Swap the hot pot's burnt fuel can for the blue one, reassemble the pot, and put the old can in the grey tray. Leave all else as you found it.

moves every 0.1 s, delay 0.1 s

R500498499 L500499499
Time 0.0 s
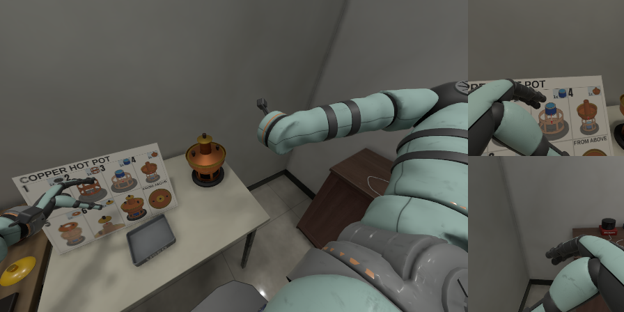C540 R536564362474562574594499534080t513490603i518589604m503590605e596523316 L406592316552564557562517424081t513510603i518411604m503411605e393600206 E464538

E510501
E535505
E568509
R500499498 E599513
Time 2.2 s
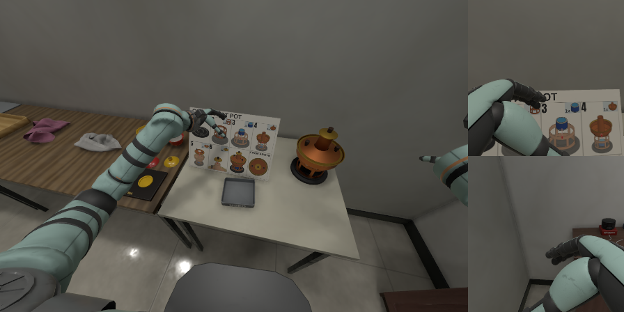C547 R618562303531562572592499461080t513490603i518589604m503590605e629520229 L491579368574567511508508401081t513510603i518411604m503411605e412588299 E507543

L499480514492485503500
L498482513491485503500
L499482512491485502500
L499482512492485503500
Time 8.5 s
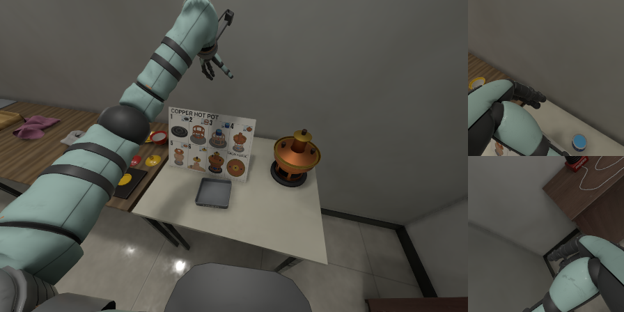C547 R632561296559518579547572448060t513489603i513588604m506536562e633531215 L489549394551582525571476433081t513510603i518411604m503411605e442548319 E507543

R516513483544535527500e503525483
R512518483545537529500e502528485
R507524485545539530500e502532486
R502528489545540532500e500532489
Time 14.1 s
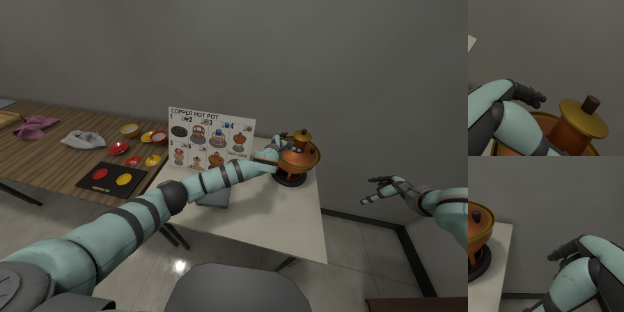C547 R601602312464588531567500574060t513489603i513588604m506536562e621594215 L557600365590534529530500405081t513510603i518411604m503411605e457593302 E507543

hold
hold
L504501502t500497501i500503501m500504500
L510504504500499500500t500491501i500509501m500509500
L514505505t500488501i500511501m500512500
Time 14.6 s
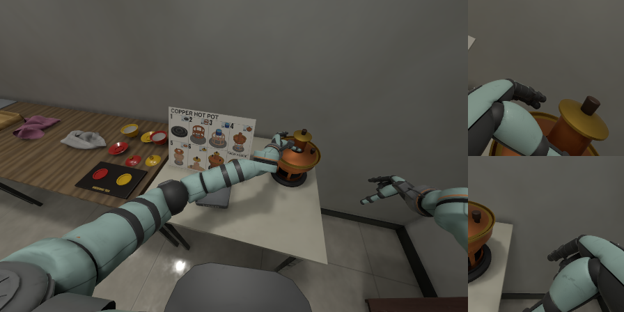C547 R601602312464588531567500574060t513489603i513588604m506536562e621594215 L558601366589534529531500405081t513509604i518413605m503413605e460592301 E507543

L516506506t500488500i500512500m500512500
L513504504t500490500i500510500m500512500e518490500
L509502502t500489500i500511500m500512500
Lt500487500i500511500m500512500
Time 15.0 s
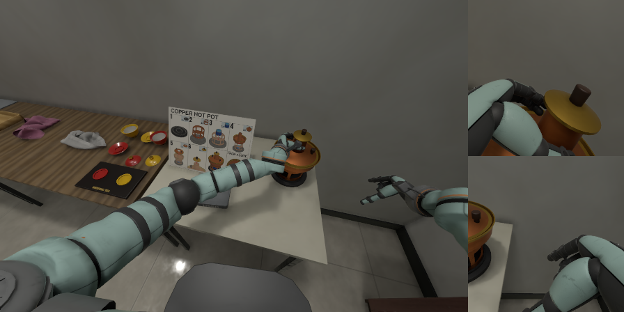C547 R601602312464588531567500574060t513489603i513588604m506536562e621594215 L565604369589534529531500405053t513494605i518428606m504428605e467589301 E507543

L500499499t500488500i500511500m500509500
L499498499t500494499i500503499m500502499
Lt501481497i499510498m500505498
Lt502468492i499518496m500509497
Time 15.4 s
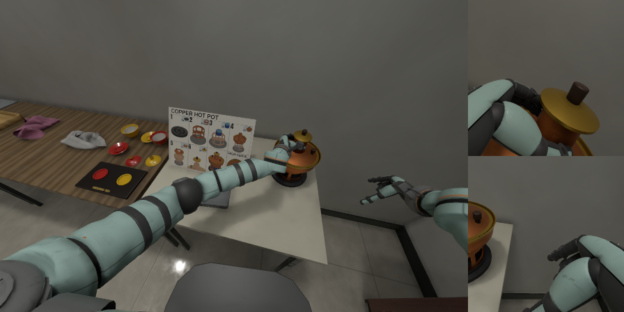C547 R601602312464588531567500574060t513489603i513588604m506536562e621594215 L566605369589534529531500405046t513491605i518433606m503432606e468589301 E507543

Lt503466490i499521495m500511497
Lt503465490i500523495m500514497
hold
L498494500
L499489500
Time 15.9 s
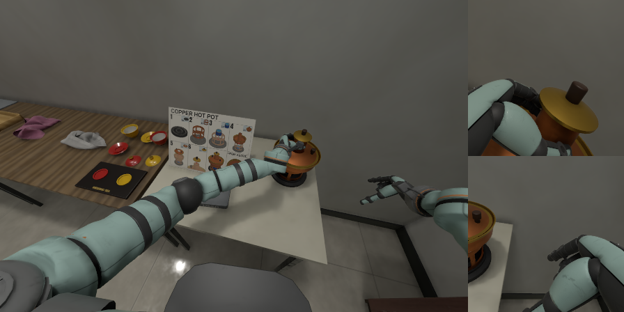C547 R601602312464588531567500574060t513489603i513588604m506536562e621594215 L565605369589534529531500405044t513490605i518434605m503433605e468589301 E507543

L499483499
L499481498
L498482497
L498485498t506465489
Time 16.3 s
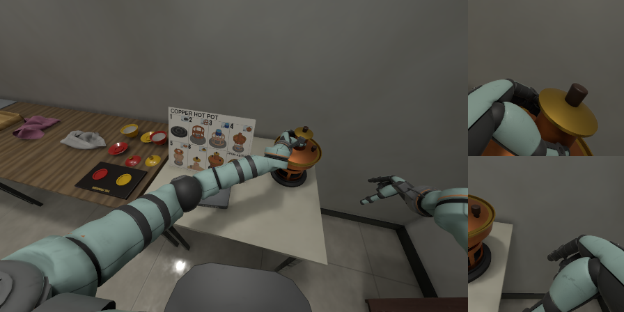C547 R601602312464588531567500574060t513489603i513588604m506536562e621594215 L565599369589535529531500405044t510489605i518434605m503433605e467587302 E507543

hold
L499495499
hold
L498497498
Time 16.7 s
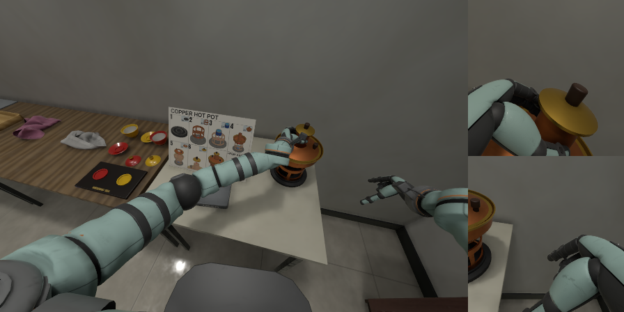C547 R601602312464588531567500574060t513489603i513588604m506536562e621594215 L565597369589535529531500405044t511489604i518434606m503433605e467587302 E507543

Lt507465490
Rt500502501i500497501 L498497498
Rt500505501i500495501 L498495496
Ri500495501 L497492493
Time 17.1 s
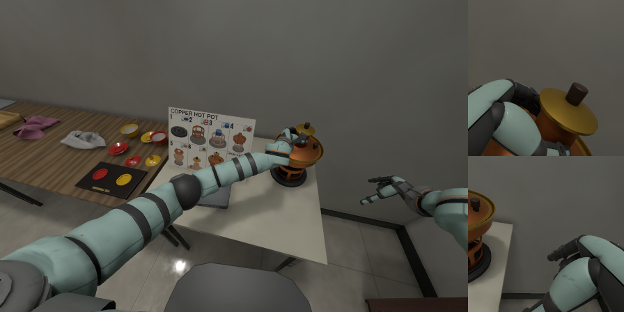C547 R601602312464588531567500574058t513490604i513586605m506536562e621594215 L565597369589534529531500405044t512490604i518434606m503433605e466587302 E507543

Rt500505501i500496500 L495487488e493502502
R498498500i500500499 L492483483e489504502
R495500505501499500500t500503500 L488478478e486507500
R490502512501498500500t500503500i500503498 L484474474500501499500e484508499
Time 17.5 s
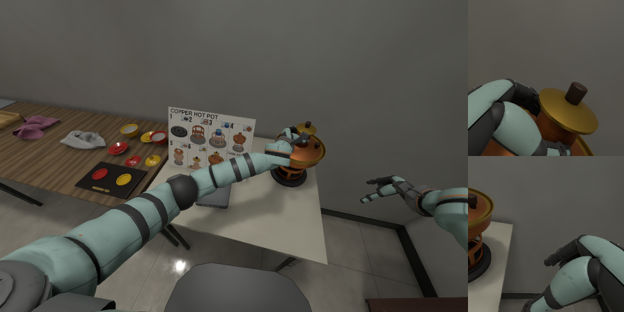C547 R600602312464588531567500575048t513496605i513577607m506536562e620594216 L563591363589535529531500405044t512490604i518434606m503433605e462589302 E507543

R485505522500497500500i500503498 L478470472e481509499
R480507530500495500500t500501499i500503498 L473469471e480509499
R476509538500491500500t500503500i500503499 L469471474500502500500e477508499
R474510543500487500500t500514501i500491501m500500498 L465472478e475506499
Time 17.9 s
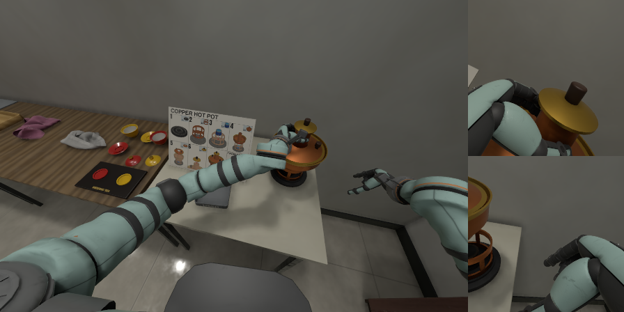C547 R594605324462588529561501579045t513499605i513577607m506536562e619597230 L553579351590534528530500405044t513490604i518434606m503433605e452593302 E507543

R473510543501484500500t500499500i500504498m499500500 L460474482501502499500e471505499
R473511542501482500500i500507498m500500501 L456477486e467503499
R474513541501481500500i500509497 L454479491500502500500e464500500
R475515541501482500500i500506498 L453482496500502500500e461497500
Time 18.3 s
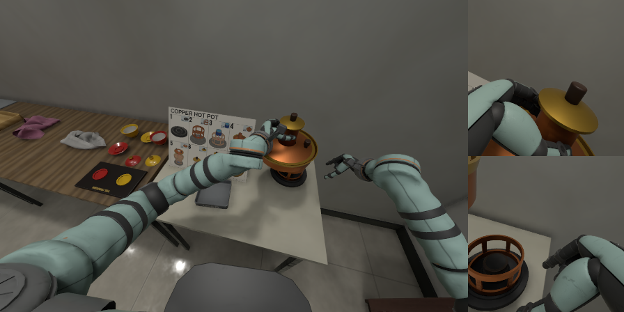C547 R582612343456588518540501592043t513500605i513576607m505536562e613599248 L536570344590534526528500404044t513490604i518434606m503433605e439595301 E507543

R475518542501484500500i500504498 L452486501e457495498
R476521541501486500500i500504498 L451488506500501500500e454492496
R479521535501490500500t500512501i500496501m500500499 L452491511e453490493
R483519528501494500500t501526500i501482501m500500497 L454493515500501499500e455488491
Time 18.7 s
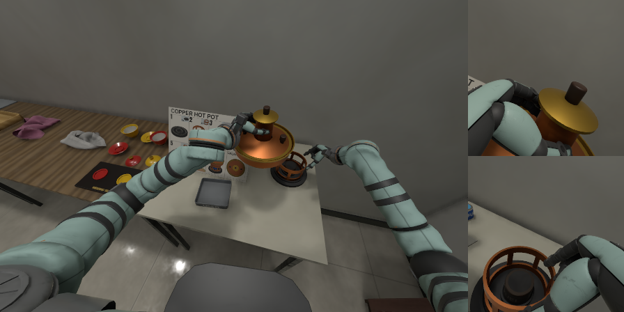C547 R572621360453588508517501598045t513499605i513577607m505536563e603598265 L516565346591534524526500403044t513490604i518434606m503433605e419592299 E507543

R488513520501497500500t502536496i502470498 L458495517501501499500e460488490
R492508512501498500500t499489499i499513497m500500501 L464497518e467489490
R496503505t499481500i499517498 L472498516
Rt499497500i499499498 L480499512500500500500
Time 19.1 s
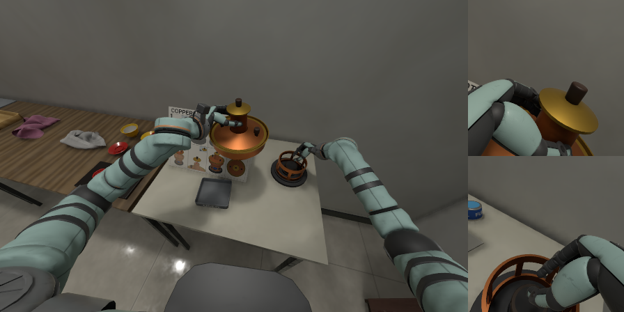C547 R568626368453588505512500599023t513516605i514567608m506536561e599598270 L499564354591533523524500403044t513490604i518434606m503433605e405587295 E507543

Rt500505499i500491498 L487499507
Rt500501499i500499499 L492498505
Rt500489499i500511499
Rt500485500i500515500
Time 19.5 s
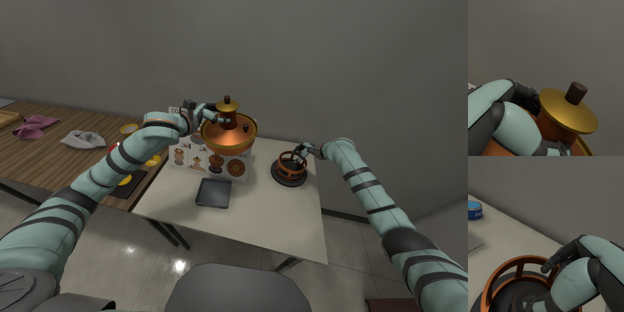C547 R568627369453588506512500599026t513512605i513567606m505536562e598598270 L494565358591534523524500403044t513490604i518434606m503433605e402586293 E507543

hold
hold
hold
hold
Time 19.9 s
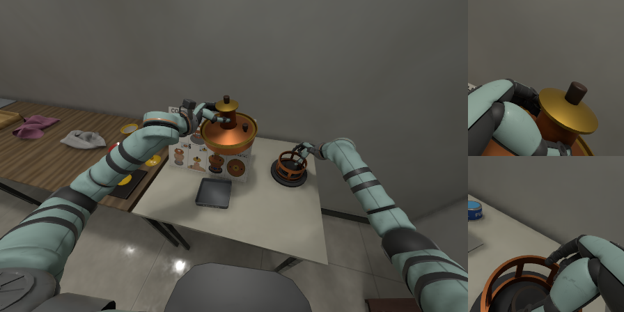C547 R568627369453588506512500599046t513499605i513579606m505536562e598598270 L494565358591534523524500403044t513490604i518434606m503433605e402586293 E507543

L500498498
R501497498 L501498497
hold
R500497498
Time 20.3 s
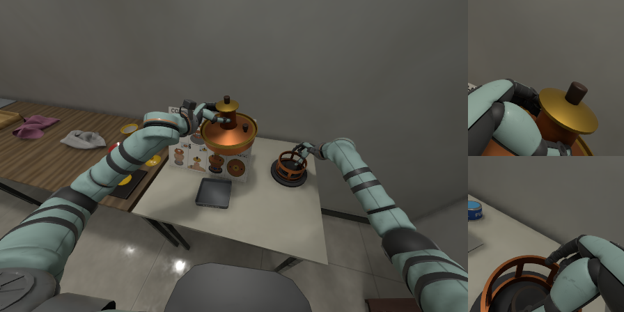C547 R568626368453588506512500599046t513499605i513579606m505536562e599598270 L494565357591534523524500403044t513490604i518434606m503433605e402586293 E507543

L500497498
hold
R500500498
R500505498
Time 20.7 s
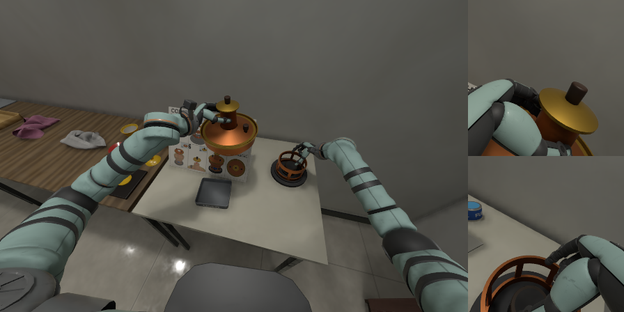C547 R568626368453588506512500599046t513499605i513579606m505536562e599598270 L494565357591534523524500403044t513490604i518434606m503433605e402586293 E507543

R500512499
R500518499
R500521499
R500521499501500499500
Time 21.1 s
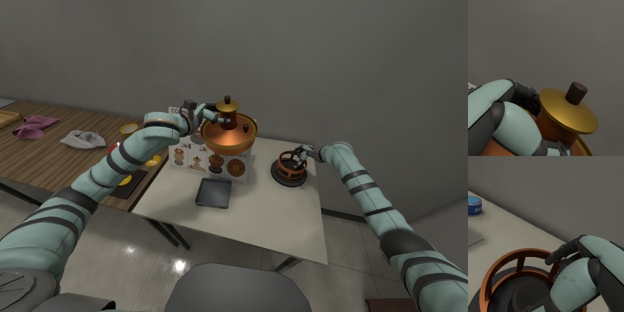C547 R568633368453588506512500599046t513499605i513579606m505536562e597600269 L494565357591534523524500403044t513490604i518434606m503433605e402586293 E507543

R500519499
R500514498
R500508498
R500503499
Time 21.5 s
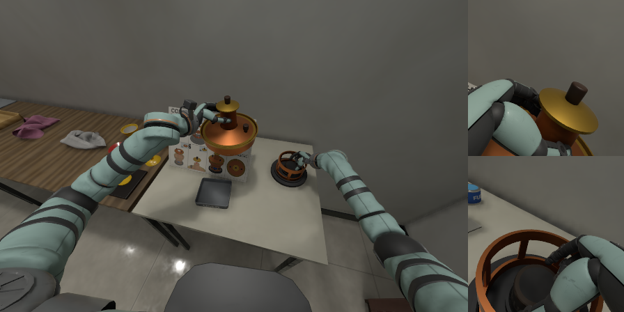C547 R568641368453588506512499599046t513499605i513579606m505536562e595602269 L494565357591534523524500403044t513490604i518434606m503433605e402586293 E507543

hold
hold
R500498498499500500500t500501500i500499500
R500499498t500506500i500494500
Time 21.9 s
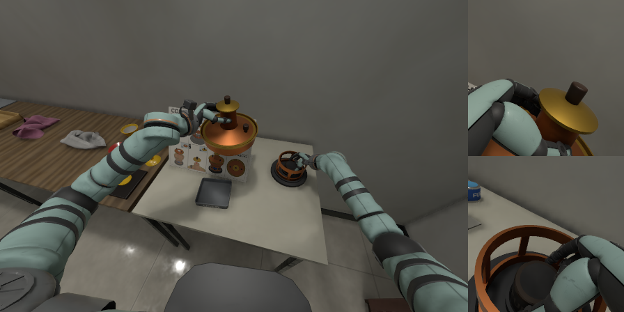C547 R568642369453588506512500599046t513499605i513579606m505536562e594602269 L494565357591534523524500403044t513490604i518434606m503433605e402586293 E507543

Rt500511500i500489500
Rt500510500i500489500
Rt500510500i500490500
Rt500501500i500499500
Rt500504500i500496500m500500498
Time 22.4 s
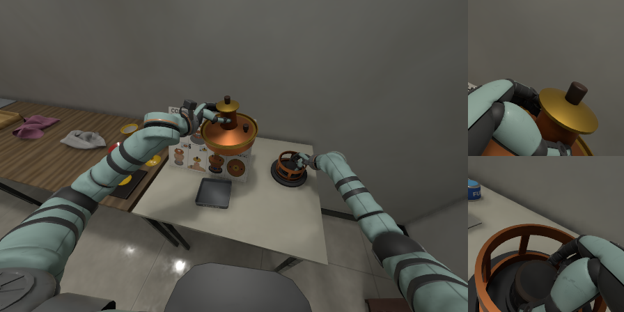C547 R568642368453588505512500599035t513506605i513571606m506536562e594602269 L494565357591534523524500403044t513490604i518434606m503433605e402586293 E507543

Rm500500497 Li498523494m502513496
Rt500505500i500494500
R500497499m500500497
R500490499
R499482498m500500497
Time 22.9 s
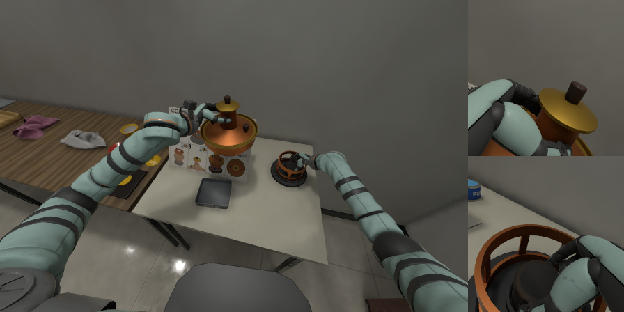C547 R568641369453588506512500599035t512506605i512571606m506536558e595601269 L494565357591534523524500403044t513490604i516434605m504433605e402586293 E507543

R499472498
R500464499
R500464499m500501498
R499468498
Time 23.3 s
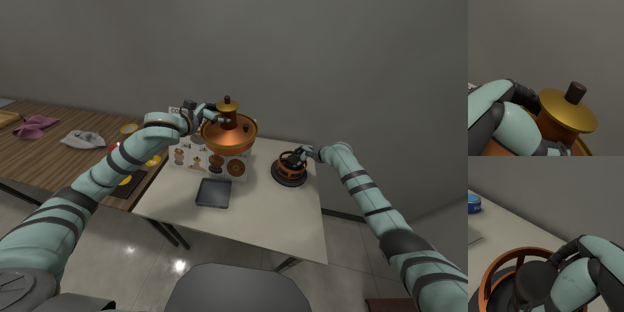C547 R568628369453588506512500599035t512506605i512571606m506537556e598598270 L494565357591534523524500403044t513490604i516434605m504433605e402586293 E507543

R496473497
R491475494
R483473487
R476472479
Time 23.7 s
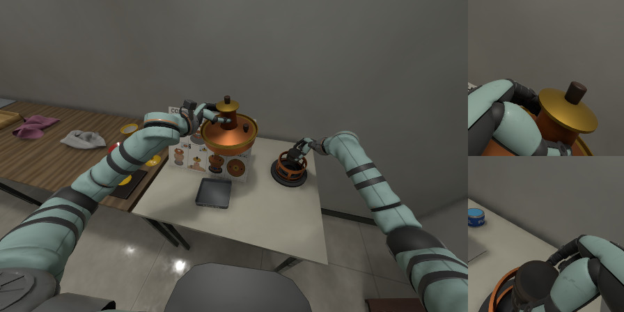C547 R564617366453588506513500599035t512506605i512571606m506537555e601596270 L494565357591534523524500403044t513490604i516434605m504433605e402586293 E507543

R470478470
R466486463500499500500
R463497461e494515487
R460507463499498501500
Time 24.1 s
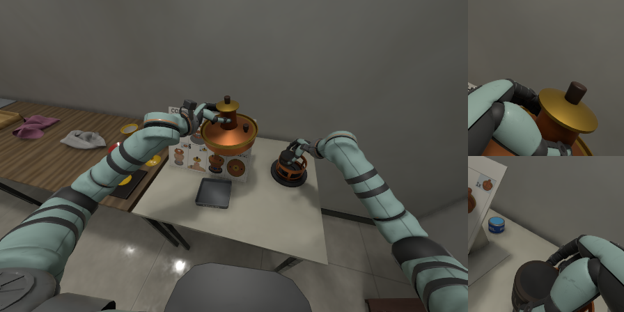C547 R550611352454588506512500599035t512506605i512571606m506537555e601600265 L494565357591534523524500403044t513490604i516434605m504433605e402586294 E507543

R458514468
R457518473
R454520478500498500500
R452520482 Lt503464490i501522495m500513497
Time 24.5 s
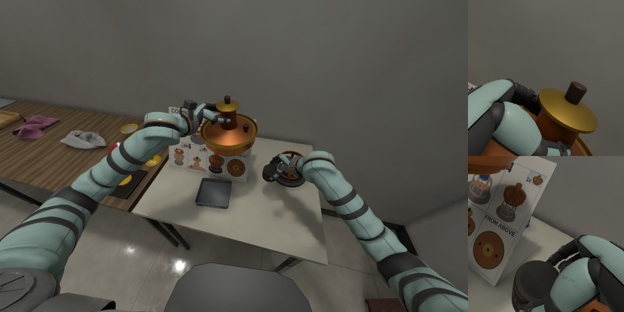C547 R530619340453588504510500599035t512506605i512571606m506537555e593609261 L494565357591534523524500403044t513490605i516434605m504433605e402586294 E507543

R451519487
R450518491500498501500
R450516495
R450515498500499500500
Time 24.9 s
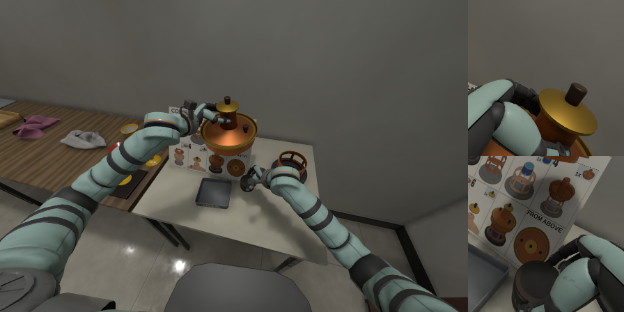C547 R508628336453588503508500600035t512506605i512571606m506537555e578614262 L494565357591534523524500403044t511490604i517434605m503433605e402586294 E507543

R449514500e472495519
R450513501e481486528
R457510502e478487523
R465507503e475492513
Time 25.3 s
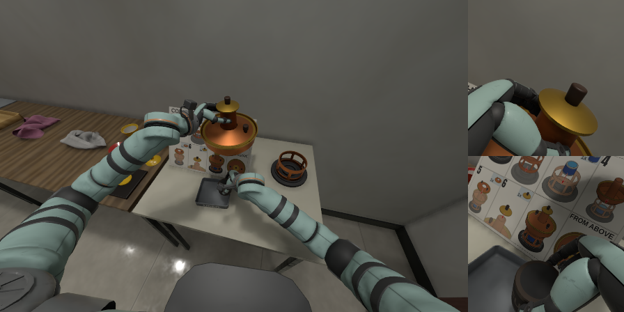C547 R487634337453588503508501600035t512506605i512571606m506537555e566611270 L494565357591534523524500403044t511490604i517434605m503433605e403586294 E507543

R474504502
R484503500
R493500500
Lt506465490
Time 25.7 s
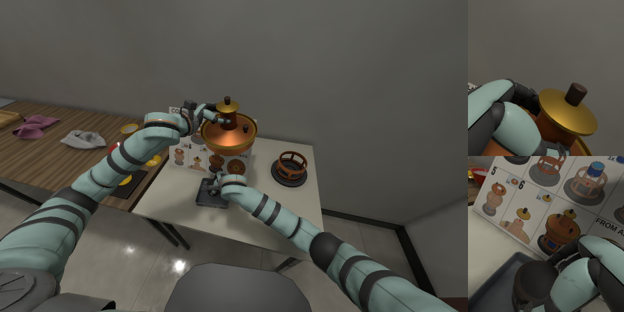C547 R478636338453588503508501600035t512506605i512571606m506537555e559609272 L494565357591534523524500403044t511490604i517434605m503433605e403586294 E507543

R501498499
hold
R501499499
R501505499
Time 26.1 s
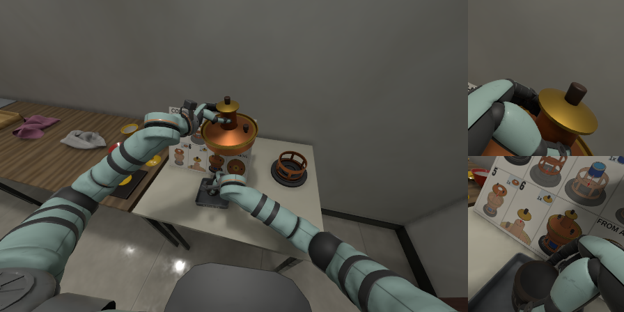C547 R478637338453588503508501600035t512506605i512571606m506537555e559609272 L494565357591534523524500403044t512490604i517434605m503433605e403586294 E507543

R501511499
R501515498
R501516498
R501512499
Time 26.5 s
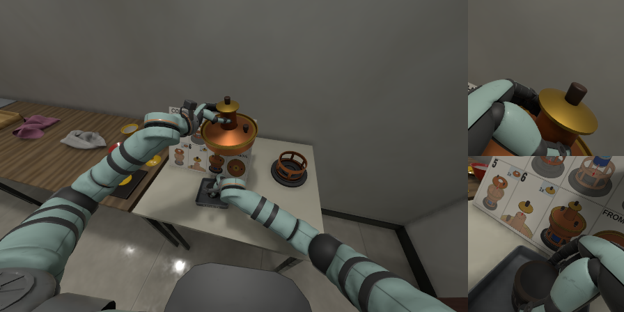C547 R478643338453588503507501600035t512506605i512571606m506537555e559610271 L494565357591534523524500403044t512490604i517434605m503433605e403586294 E507543

R501507499
R501502498
hold
hold
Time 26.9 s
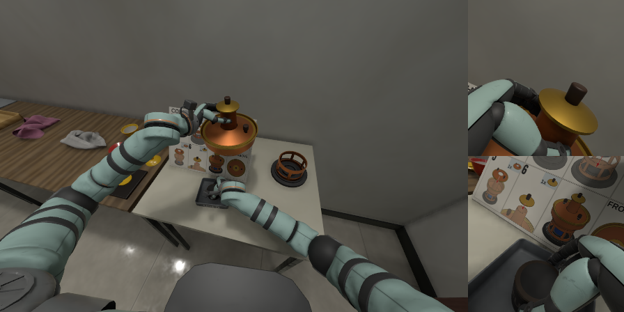C547 R478646338453588503508501600035t512506605i512571606m506537555e559611271 L494565357591534523524500403044t512490604i517434605m503433605e403586294 E507543

hold
R501499499
Rt500504500i501496500
R501498499t500501500i500499500
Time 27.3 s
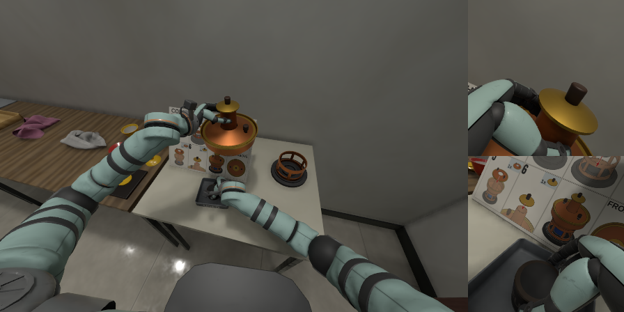C547 R478646338453588503508501600036t513506605i513571606m506537555e559611271 L494565357591534523524500403044t512490604i517434605m503433605e403586294 E507543

Rt500499500i500501500
Rt500499500i500501500
Rt500498500i500502500
Rt500498500i500503500
R501497498t500494500i500507500m500500501
R501491498t500490500i500511500m500499504
R501485499m500499506
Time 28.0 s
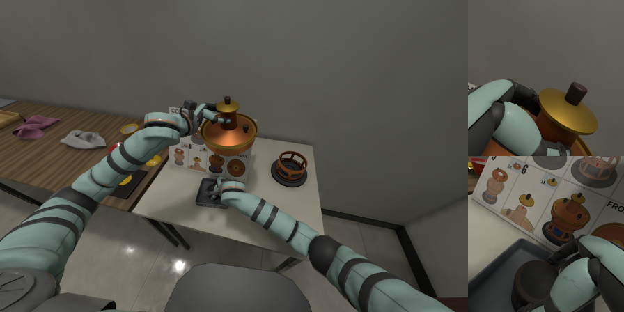C547 R478645338453588503508501600044t512500605i513578606m506537555e559611271 L494565357591534523524500403044t512490604i517434605m503433605e403586294 E507543

R504484499e505497505
R509486497m500500503
R518488495m500500502
R528490494500499500500
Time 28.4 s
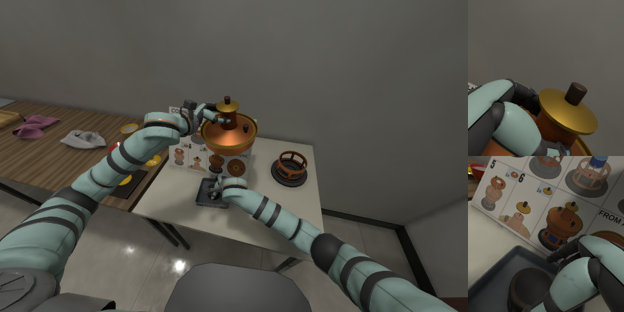C547 R481639338453588503508501600054t512494605i513584605m506536561e563611271 L494565357591534523524500403044t512490604i517434605m503433605e403586294 E507543

R537490492
R544488492e538500490
R548488491e542497489
R550488491e543495487
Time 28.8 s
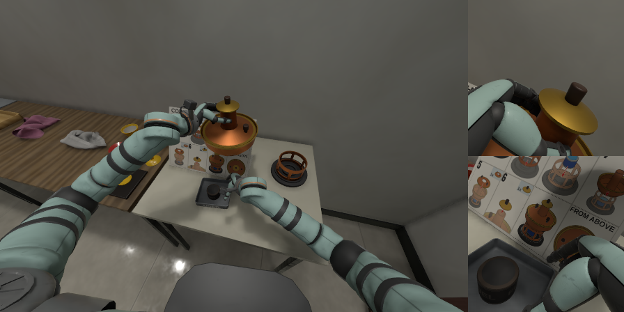C547 R498635335453588503507500600054t512494605i513584605m506536562e579611266 L494565357591534523524500403044t512490604i517434605m503433605e402586294 E507543

R550489492e543493486
R550489492500499500500
R550489492
R550489493500499500500
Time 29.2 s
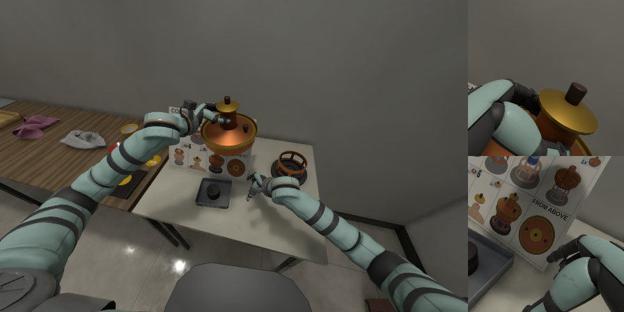C547 R520630332453588503506500600054t512494605i513584605m506536562e598607259 L494565357591534523524500403044t512490604i517434605m503433605e402586294 E507543

R550489494
R550489494
R550490494500499500500
R550490495
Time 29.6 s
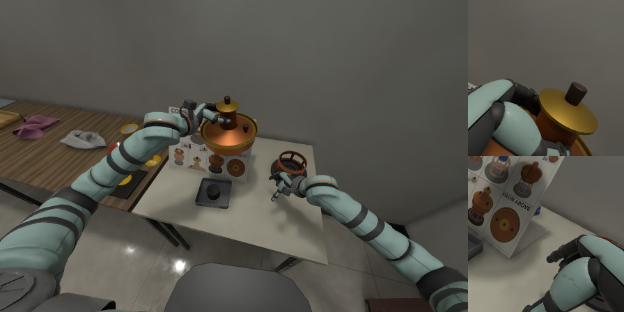C547 R542626329453588502505500600054t512494605i513584605m506536562e614597250 L494565357591534523524500403044t512490604i517434605m503433605e402586294 E507543

R550491497
R550492499
R550493503500499500500
R550494506
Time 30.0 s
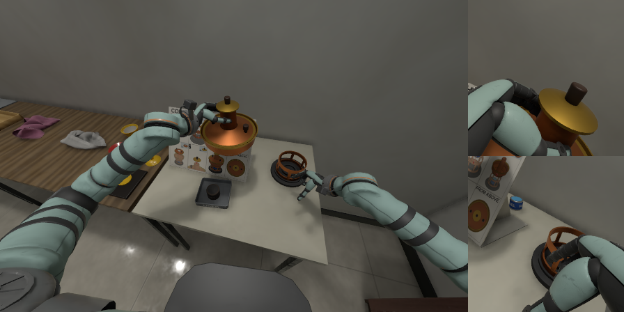C547 R564623329452588502504500600054t512494605i513584605m506536562e626584241 L494565357591534523524500403044t512490604i517434605m503433605e402586294 E507543

R548496510
R546497512
R541497509 Lt506464489
R534496505
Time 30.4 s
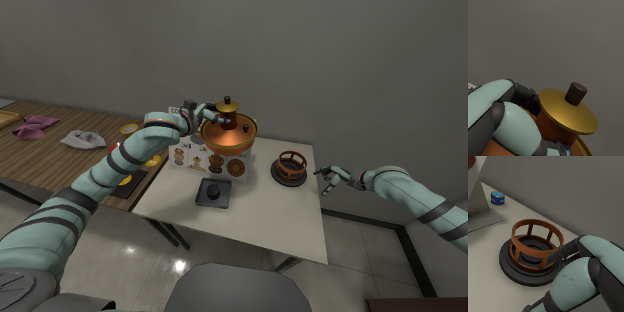C547 R585622334452588502503500600054t512494605i513584605m506536562e630576240 L494565357591534523524500403044t512490604i517434605m503433605e402586294 E507543

R524497502
R515497500
R507498499
R501498499
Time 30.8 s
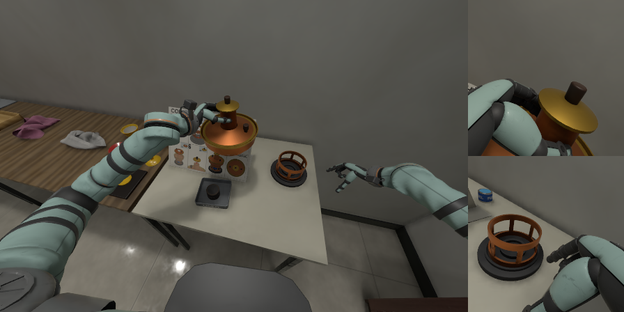C547 R595621335452588502503500600054t512494605i513584605m506536562e630575239 L494565357591534523524500403044t513490604i517434605m503433605e402586294 E507543

hold
hold
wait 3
R499499499
hold
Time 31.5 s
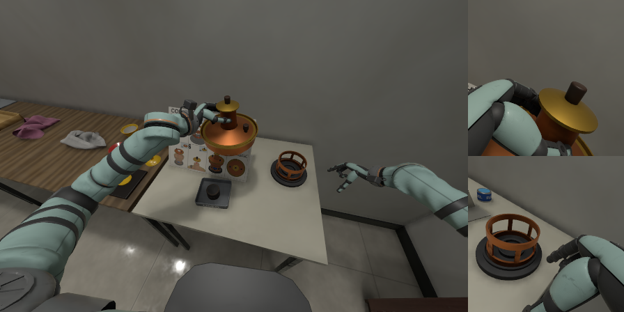C547 R595621335452588502504500600054t512494605i513584605m506536562e630575239 L494565357591534523524500403044t513490604i517434605m503433605e402586294 E507543

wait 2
L499497498
R499497498
Re501504501 Le500500504
Re501505502 L499496498e499502506
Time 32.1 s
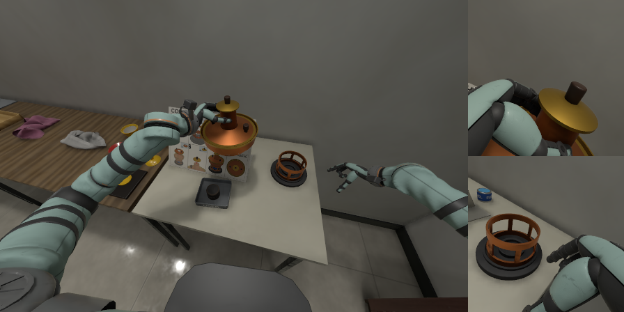C547 R595621335452588502504500600054t512494605i513584605m506536562e631575239 L494565357591534523524500403044t513490604i517434605m503433605e402586294 E507543

Re503505502 Lt504465490e500504507
R499496500e503504502 Le500504508
Re504504502 Le500505509
Re504504502 Le500505510
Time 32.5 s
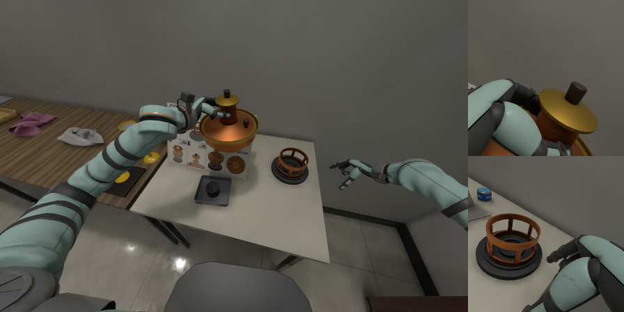C548 R594616333452588502504500600054t512494605i513584605m506536562e632572237 L494560355591534523524500403044t512490604i517434605m503433605e401583295 E507543

Re505505502 Le500506511
Re505505502 Le500506513
Re505505502 L499496498e500507514
Re505505502 Le501507514
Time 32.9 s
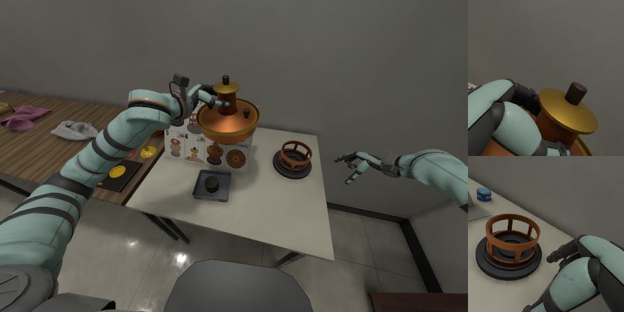C549 R594607329453588502504500600054t512494605i513584605m506536562e634565234 L494551352591534523524500403044t512490604i517434605m503433605e401577297 E507543

Re504505502 Le501506514
Re504505502 Le501506514
R499497498e503504502 Le501506514
Re503503502 Le501505514
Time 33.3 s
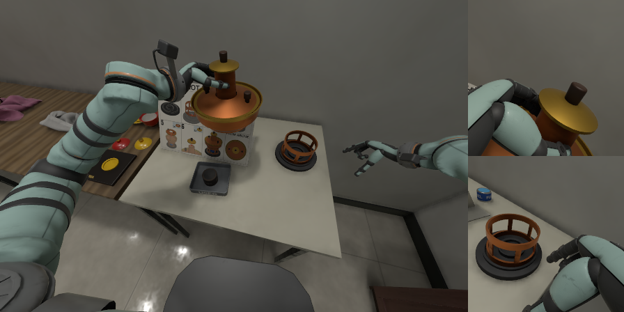C552 R593597324453588502504500600054t512494605i513584605m506536562e635556229 L493540346591534523524500403044t512490604i517434605m503433605e401570298 E507543

Re502503502 Le501505514
Re502503502 Le502505514
Re501501502 Le502505514
Re500499501 Le502505514
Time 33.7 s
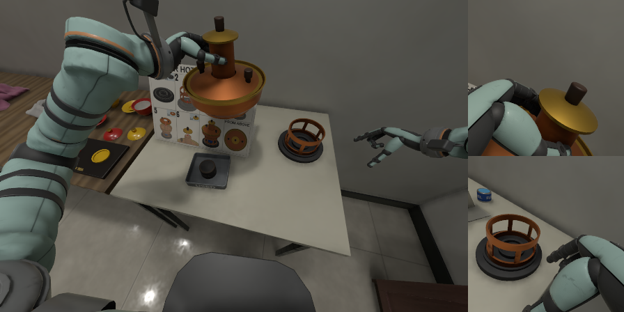C554 R593586319453588502504500600054t512494605i513584605m506536562e635545224 L492529341591534523524500403044t512490604i517434605m503433605e400561298 E507543

Re499499501 Le502506514
Re499504501 Le503506514
Re500516501 L499497499e503506513
R499499497e502526502 L499498499e503505512
